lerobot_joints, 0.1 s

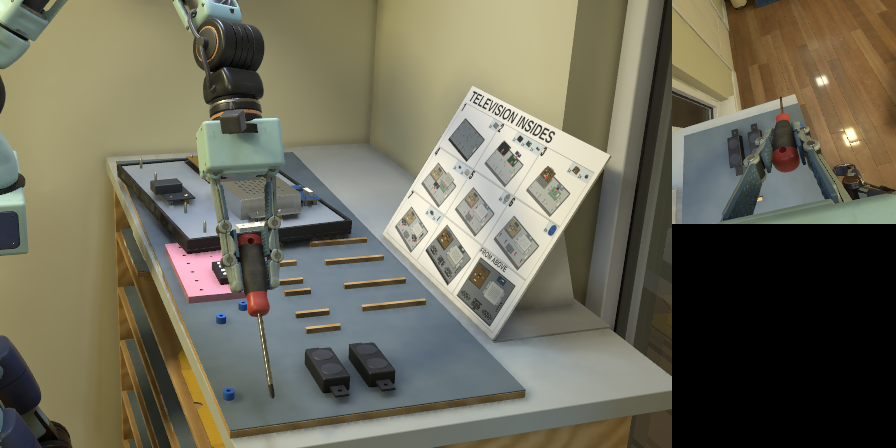R joints -3 35 -61 112 21 27 28, 344 -451 161, -1 -50 -87, -100 3 -1, 30. Torso joints 398. Base. Camera 57 -1533 644, 32 88 -35, 95 -32 4
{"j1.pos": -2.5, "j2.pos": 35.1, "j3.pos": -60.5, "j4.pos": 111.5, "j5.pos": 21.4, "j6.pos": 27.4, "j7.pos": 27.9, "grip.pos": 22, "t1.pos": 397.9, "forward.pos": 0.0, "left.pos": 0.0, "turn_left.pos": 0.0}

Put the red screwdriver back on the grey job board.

{"j1.pos": -2.3, "j2.pos": 35.4, "j3.pos": -60.0, "j4.pos": 111.8, "j5.pos": 21.8, "j6.pos": 26.9, "j7.pos": 28.0, "grip.pos": 12, "t1.pos": 397.9, "forward.pos": -0.1, "left.pos": 0.1, "turn_left.pos": 0.0}
